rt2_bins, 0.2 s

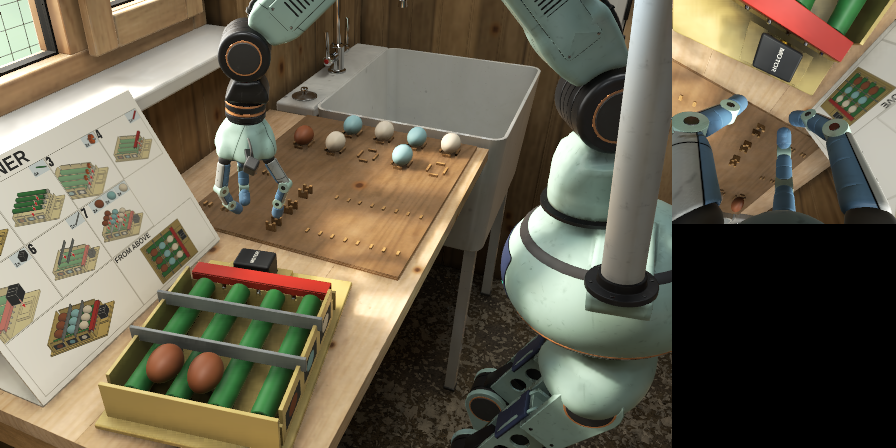R 476 217 124, 7 2 -100, 99 11 8, 40, tips 0 -54 147, 13 8 147, -13 7 147. Base. Camera -12 955 650, 34 -77 -55, -91 -41 0

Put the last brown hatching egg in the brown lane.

0 139 92 128 127 130 125 183 128 128 128 128 128 128 128 128 128 128 128 128
